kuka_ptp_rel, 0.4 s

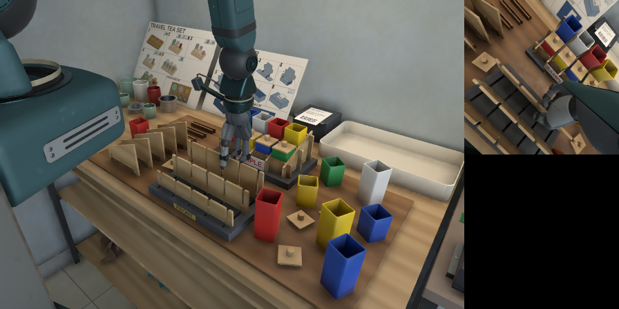R joints 23 50 119 10 -8, 398 -129 95, -56 14 -81, 79 -21 -58, 6, tips 17 47 123, 23 67 101, 3 69 107. Torso joints 748. Base. Camera -184 -377 498, 80 32 -51, 37 -93 0

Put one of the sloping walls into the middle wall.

GRIP(15.7)
SET_thumb({thumb_x -1.5, thumb_y -3.3, thumb_z 0.1})
SET_index({index_x 0.0, index_y 1.7, index_z 0.1})
SET_middle({middle_x -0.1, middle_y 2.5, middle_z 0.2})
